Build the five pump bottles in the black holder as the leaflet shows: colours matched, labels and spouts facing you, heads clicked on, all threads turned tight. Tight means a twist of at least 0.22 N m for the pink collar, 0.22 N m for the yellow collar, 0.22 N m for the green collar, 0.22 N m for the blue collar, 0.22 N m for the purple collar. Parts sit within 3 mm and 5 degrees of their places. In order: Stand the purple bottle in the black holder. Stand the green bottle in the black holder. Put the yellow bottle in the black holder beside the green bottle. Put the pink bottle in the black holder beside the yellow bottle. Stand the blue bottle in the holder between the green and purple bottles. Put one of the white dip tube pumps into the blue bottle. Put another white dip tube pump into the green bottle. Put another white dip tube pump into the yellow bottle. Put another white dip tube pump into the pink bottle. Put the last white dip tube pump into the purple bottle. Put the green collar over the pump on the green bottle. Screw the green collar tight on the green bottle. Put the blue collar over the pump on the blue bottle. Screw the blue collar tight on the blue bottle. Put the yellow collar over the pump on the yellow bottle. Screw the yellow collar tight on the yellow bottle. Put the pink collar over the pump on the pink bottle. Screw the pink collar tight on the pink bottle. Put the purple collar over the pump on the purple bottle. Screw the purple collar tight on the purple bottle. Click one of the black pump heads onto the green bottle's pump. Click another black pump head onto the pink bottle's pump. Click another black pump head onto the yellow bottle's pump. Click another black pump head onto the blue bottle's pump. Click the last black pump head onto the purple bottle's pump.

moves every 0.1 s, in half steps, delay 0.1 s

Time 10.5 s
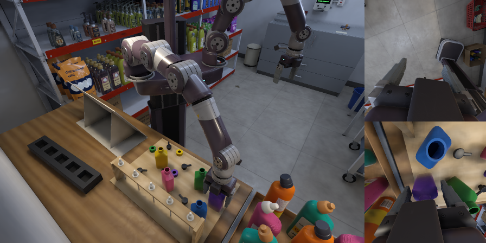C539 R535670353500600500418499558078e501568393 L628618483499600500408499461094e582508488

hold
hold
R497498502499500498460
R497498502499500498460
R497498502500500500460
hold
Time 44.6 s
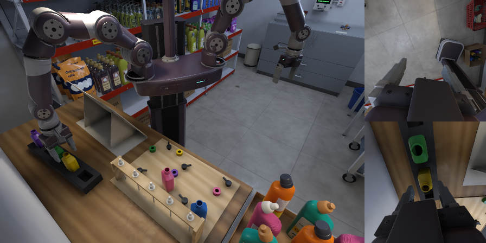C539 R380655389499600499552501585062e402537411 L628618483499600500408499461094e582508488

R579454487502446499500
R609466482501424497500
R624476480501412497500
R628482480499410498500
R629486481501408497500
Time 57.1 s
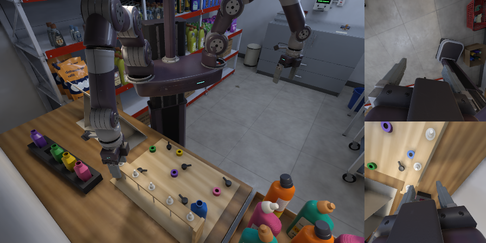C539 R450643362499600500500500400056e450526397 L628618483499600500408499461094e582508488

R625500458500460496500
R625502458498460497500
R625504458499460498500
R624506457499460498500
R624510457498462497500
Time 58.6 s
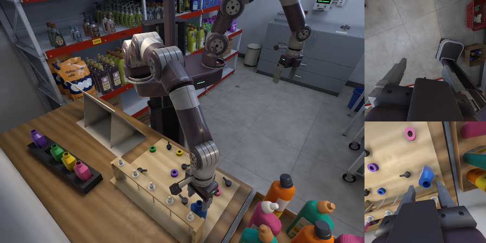C539 R517654340500600500566500425056e489555388 L628618483499600500408499461094e582508489

hold
hold
R496498500
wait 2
R498502501500502500490
R500512500500510500500
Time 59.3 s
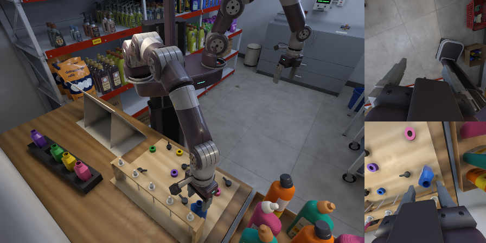C539 R516654340500600500566500425056e488555388 L628618483499600500408499461094e582508489

R501522502500518500500
R501528502500516500500
R500528500
R500516500
R498504501
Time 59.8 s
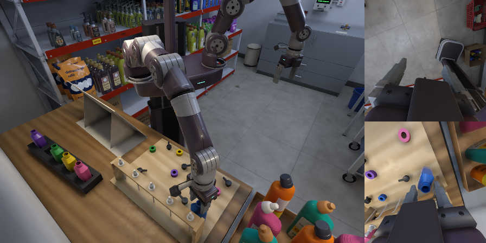C539 R517660340500600500558501418046e489561388 L628618483499600500408499461094e582508489

hold
hold
hold
R497498502499500498460
R497498502499500498460
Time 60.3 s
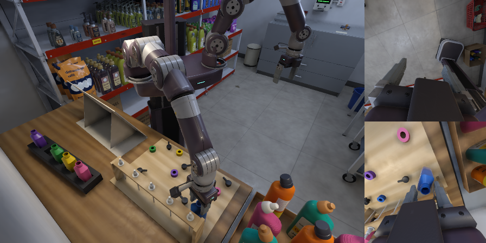C539 R517661340500600500558500419046e489561388 L628618483499600500408499461094e582508489

R498498501500500500460
R498498501500500500476
hold
hold
R497486502
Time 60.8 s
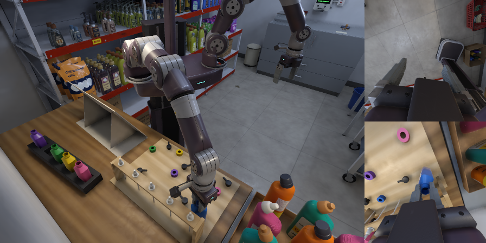C539 R517661340500600500558500419023e489561388 L628618483499600500408499461094e582508489

R498462504
R488434519500502500500
R473408540500506500500
R455394553503508501500
R438394555503508501500
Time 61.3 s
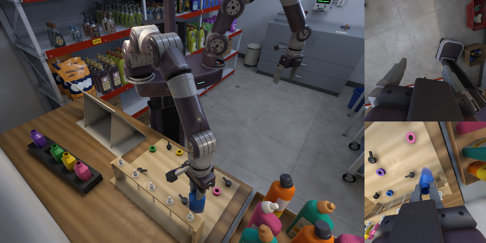C539 R514645345501600498556498417023e487547391 L628618483499600500408499461094e582508489

R418402546503510501500
R401414530503510501500
R387428518504510502500
R376444508504510502500
R369464505501510502500
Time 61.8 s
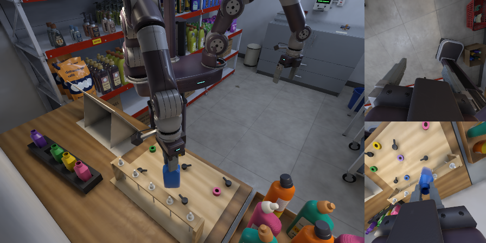C539 R490623353501600499548499413023e473521402 L628618483499600500408499461094e582508488

R366484508501512502500
R365500517501514502500
R367510528501514502500
R373518545501514502500
R381522562501514502500
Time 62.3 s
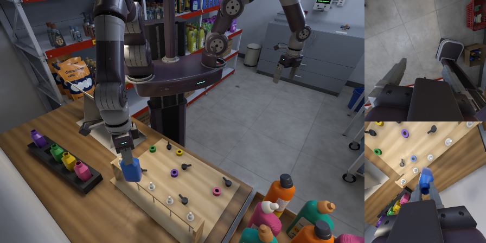C539 R456621356501600500538499408023e455515406 L628618483499600500408499461094e582509488

R395524574499514503500
R413524584499512503500
R437520577501508502500
R459514558
R475510536
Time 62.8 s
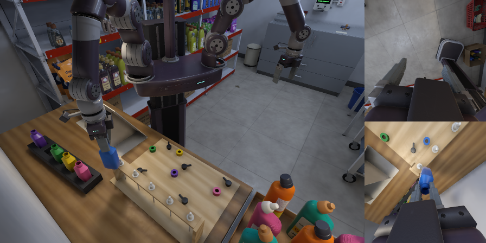C539 R433627375501600499529499404023e442512413 L628618483499600500408499461094e582509488

hold
hold
hold
R498498501500502500500
R494498501
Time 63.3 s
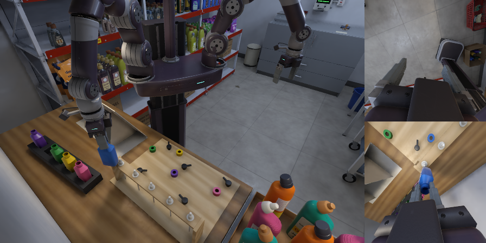C539 R431628377500600500529500404023e440512414 L628618483499600500408499461094e582509488

R473496498500502500500
R444492492500504500500
R405490495500510500500
R374490502500512500500
R360494521501514502500
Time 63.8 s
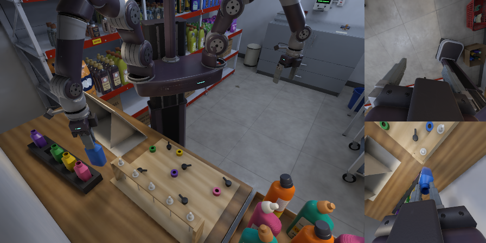C539 R417627376501600500523500403023e434513414 L628618483499600500408499461094e582509488

R361494537499514503500
R366494552499514503500
R371492561499514503500
R374494566500514504500
R374494571502514503500
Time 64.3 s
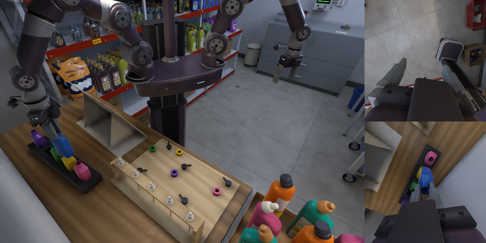C539 R381625387501600499511499401023e416517420 L628618483499600500408499461094e582509488

R376496574501514502500
R379504575501512502500
R393526571501512502500
R412550566501512502500
R436576556502510503500
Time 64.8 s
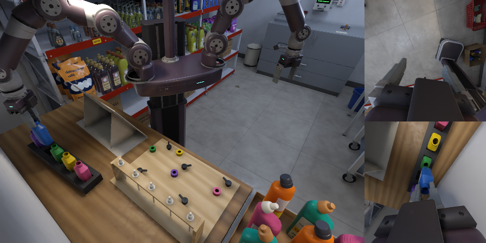C539 R351629405502600499500499400023e399525429 L628618483499600500408499461094e582509488

R459592544500508504500
R481582526
R495558510499502503500
R501530502
hold
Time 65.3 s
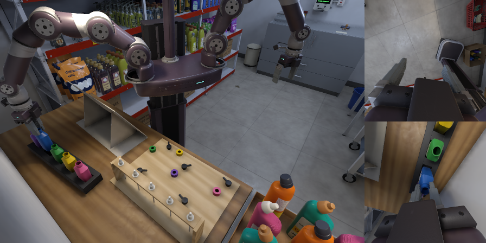C539 R343648413501600500495500400023e388540432 L628617483499600500408499461094e582509488

hold
hold
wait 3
R504498500
hold
hold
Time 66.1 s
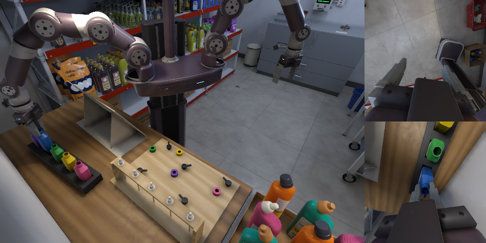C539 R343648413500600499495499400023e387541432 L628618483499600500408499461094e582509488

hold
R502510499500502500500
R501526497502504499500
R499540498
R500544500500502500500
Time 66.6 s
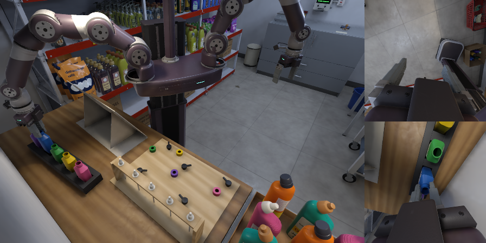C539 R343651412501600500493500400023e387543431 L628618483499600500408499461094e582509488

R503540501
R503530501
R502514499
hold
hold
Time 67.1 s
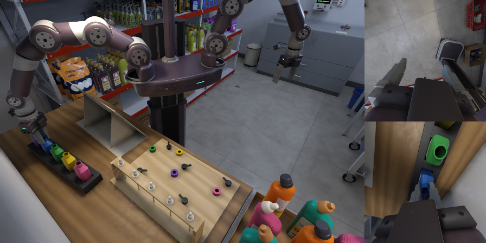C539 R343660412501600500492500400023e384549430 L628617483499600500408499461094e582508488

hold
R502502499500500500521
hold
hold
hold
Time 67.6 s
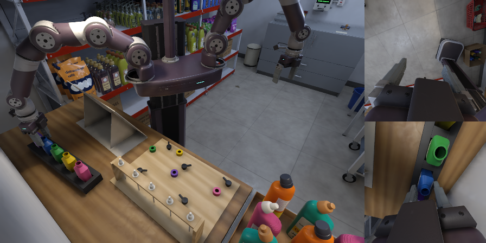C539 R343660412500600500493500400044e384550430 L628618483499600500408499461094e582509488

R501492502
R501472502
R508450498
R530444484
R557450467500502500500
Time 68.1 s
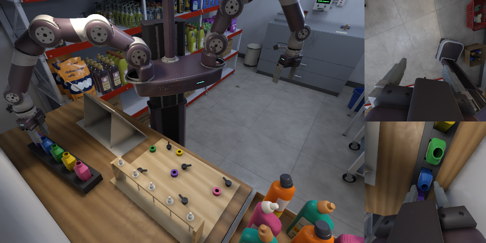C539 R344653412500600500492500400044e386545430 L628617483499600500408499461094e582508488

R588464448
R613474435
R624482431
R626486430501502497500
R625488432
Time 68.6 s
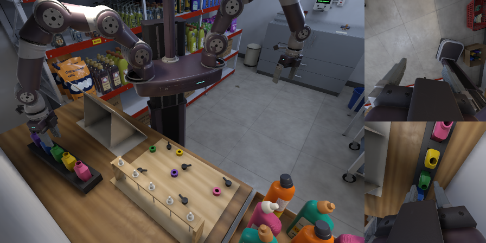C539 R370646397499600500491500400044e400532422 L628618483499600500408499461094e582508488

R626488434
R627490436499500498500e571474451 Le500502500
R628490437499502498500
R629492439
R630494441
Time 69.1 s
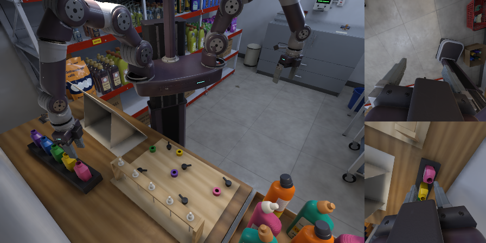C539 R404643380499600500490500401044e419525409 L628618483499600500408499461094e582509488

R632496444
R632496447499502498500
R633496449
R634496450
R634498450
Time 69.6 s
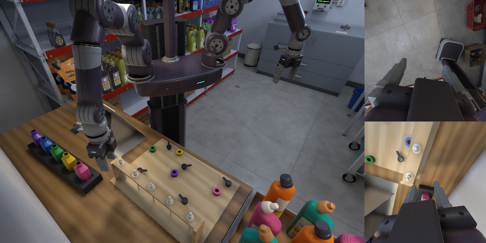C539 R439642366499600500489500401044e441524400 L628618483499600500408499461094e582509488

R633502453500502496500
R628506456
R617514461
R585536474
R549554484
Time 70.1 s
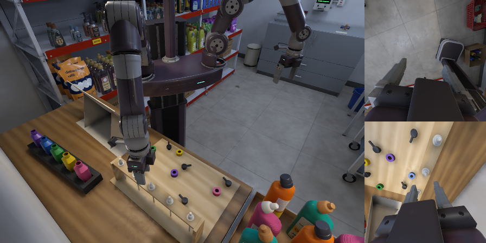C539 R473646354499600500488500401044e464531393 L628618483499600500408499461094e582509488

R519558493499502498500
R504548500
R498528501
hold
R498500501
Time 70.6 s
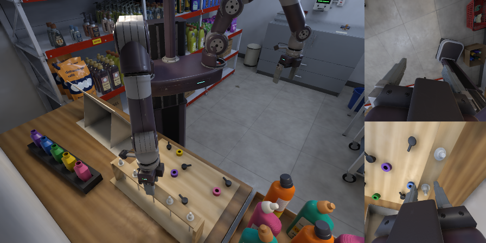C539 R476656353500600500487500401044e467539389 L628618483499600500408499461094e582509488

hold
hold
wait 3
R497498502
hold
hold
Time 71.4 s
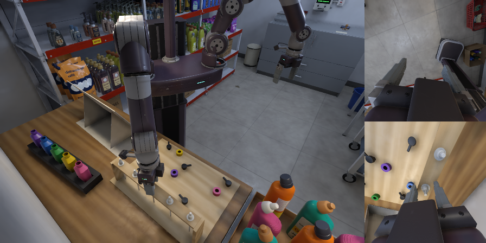C539 R476656353500600500487500401044e466539389 L628618483499600500408499461094e582509488

hold
R497500502500500500460
R497500502500500500460
R498498501500500500460
R498498501500500500486
hold
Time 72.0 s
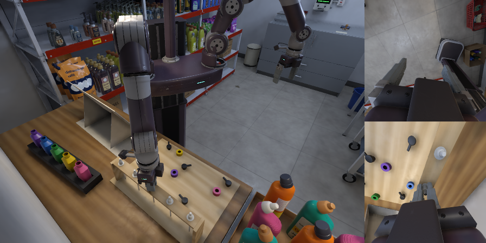C539 R475656353500600500487500401013e466539389 L628618483499600500408499461094e582509488

hold
R498488501
R498468501
R498440501
R498410504
R499394503
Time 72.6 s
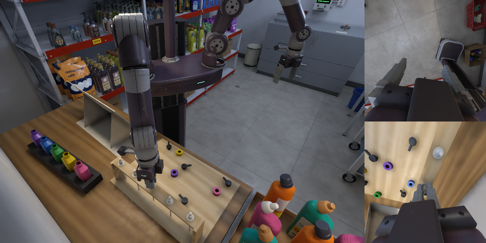C539 R475649353500600500487500401013e466534392 L628618483499600500408499461094e582509488

R499392503
R486408504
R464434503
R430462505502498499500
R394486511
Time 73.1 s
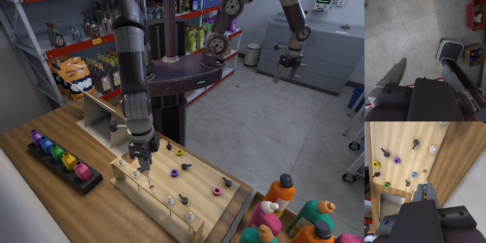C539 R473625354500600499487500401013e462519402 L628618483499600500408499461094e582509488

R372502518
R363508521501498502500
R361508527
R364506530499498503500
R366504538
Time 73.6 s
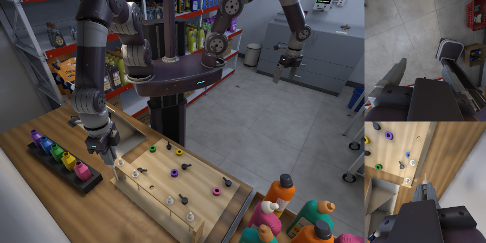C539 R441625357501600500489500401013e445517404 L628618483499600500408499461094e582509488

R367502544499498503500
R369498550
R371494554501498502500
R375492563
R379492570501498502500
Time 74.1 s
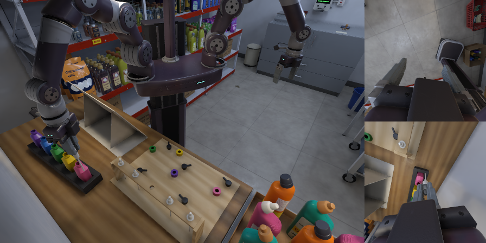C539 R406625368501600499490500400013e427517411 L628618483499600500408499461094e582509488

R384490579
R387490584501498502500
R391488586
R392488588501498502500
R392488588
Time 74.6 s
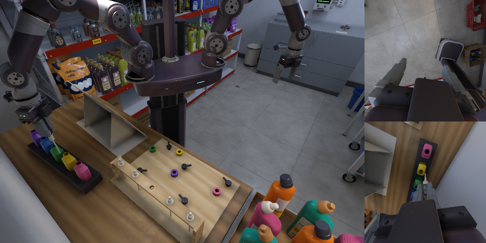C539 R376622387501600499492499400013e412517422 L628618483499600500408499461094e582509488

R392490588501498502500
R399494581
R410504572502498503500
R434516553
R464528529
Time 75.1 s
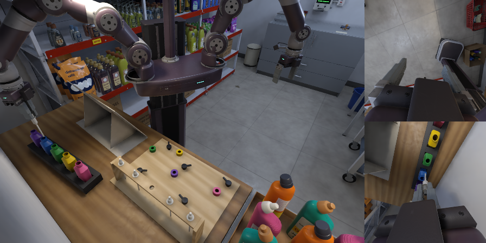C539 R349621408501600499493499400013e398522433 L628618483499600500408499461094e582509488

R486528511
hold
R503504501
hold
hold
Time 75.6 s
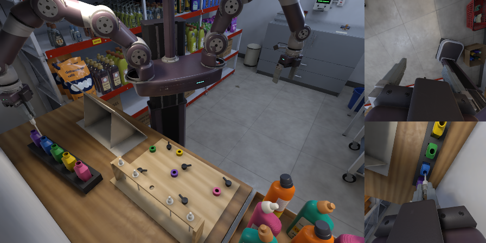C539 R344626412500600500494500400013e394526434 L628618483499600500408499461094e582509488

hold
hold
R503498498
hold
hold
hold
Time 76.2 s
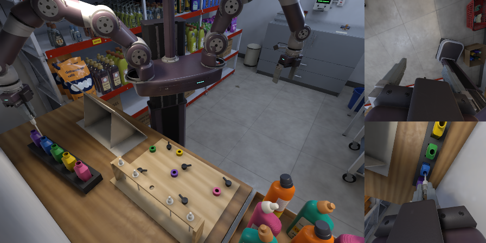C539 R344626412500600500494500400013e395526434 L628618483499600500408499461094e582509488

hold
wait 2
R499524503
R498552504
R497582502
R498598501
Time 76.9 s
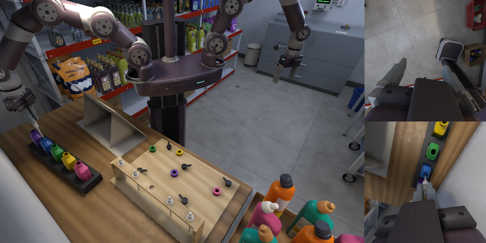C539 R344633413501600500494500400013e392530433 L628618483499600500408499461094e582509488

R500592500
R502570499498500501500
R503552501
R503538501
R503522501
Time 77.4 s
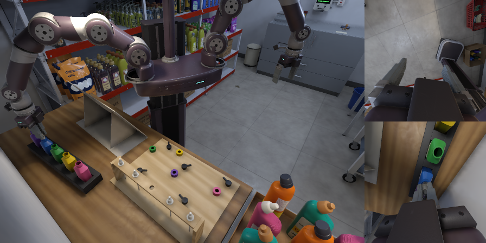C539 R343654413501600500494500400013e386544431 L628617483499600500408499461094e582509488

R500506500
hold
hold
R500502500500500500531
hold
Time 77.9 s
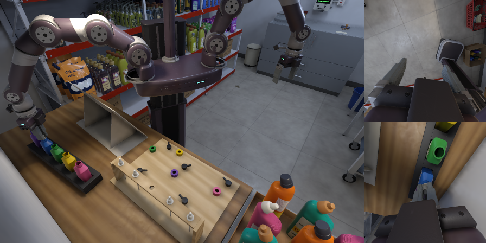C539 R343655413500600500494500400014e385546431 L628618483499600500408499461094e582509488

R500500500
hold
R503494501
R503476501
R504456500
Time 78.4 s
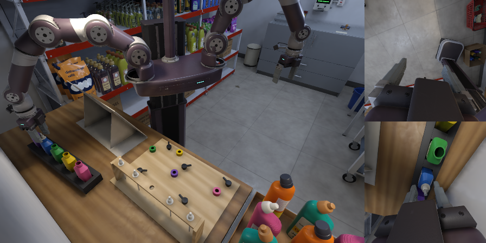C539 R344655413501600500494500400044e385546431 L628618483499600500408499461094e582509488

R513440494
R529438487
R558450471
R586466456
R606478447502502499500
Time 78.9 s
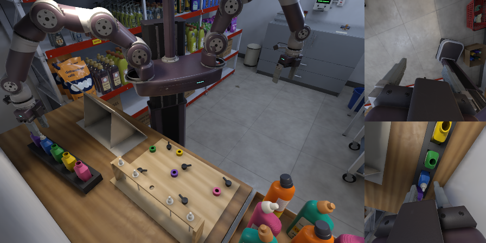C539 R352641408500600499494499400044e392534430 L628617483499600500408499461094e582509488

R612484442
R614488441499502498500
R614490444
R614492444499502498500
R612494445
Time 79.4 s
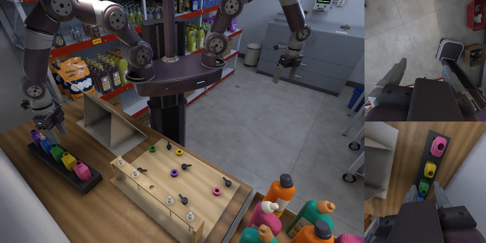C539 R381638394499600500492500400044e408523421 L628618483499600500408499461094e582509488

R605496449
R594498454501502497500
R570498464
R546498479
R523498491
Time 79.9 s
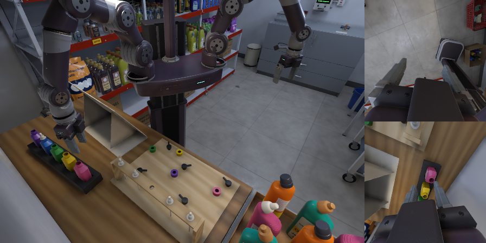C539 R405637382499600500490500400044e423520413 L628618483499600500408499461094e582509488

R508500497
R500500500
hold
hold
hold
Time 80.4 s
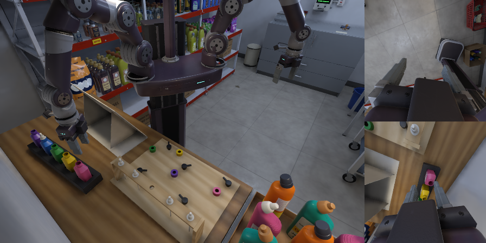C539 R406637381500600500490500400044e424520412 L628618483499600500408499461094e582509488

B503503499
B512511498
B524522496
B534530495
B537533494
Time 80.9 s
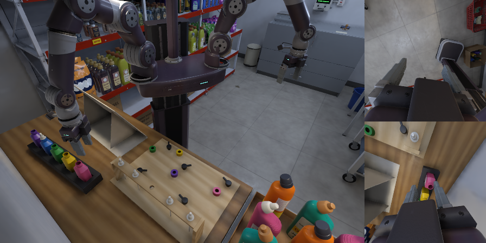C539 R412637379501600500490500401044e430520410 L634617479500600500408500462094e588509485

B534530494
B526523495
B513512498
hold
hold
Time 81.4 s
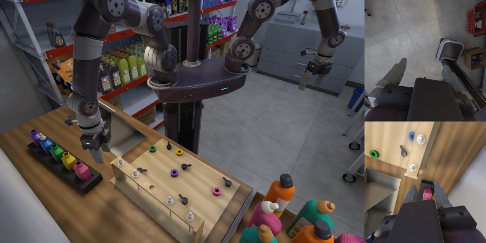C539 R430637371500600500488500401044e446520402 L653618468498600501407499463094e605508475

hold
hold
hold
hold
hold
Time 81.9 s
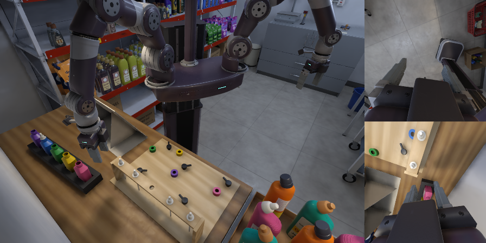C539 R428637372500600500488500401044e446520402 L652618468499600500407499463094e606509475

hold
R515500493
R542500480
R574500464
R597502451
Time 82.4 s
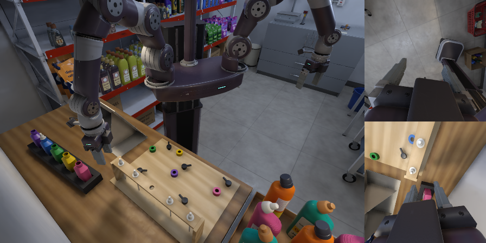C539 R434637369500600500488500401044e449520401 L651617469499600500407499463094e606509475

R610504445
R612506444
R611508443
R609510444499502498500
R610512445
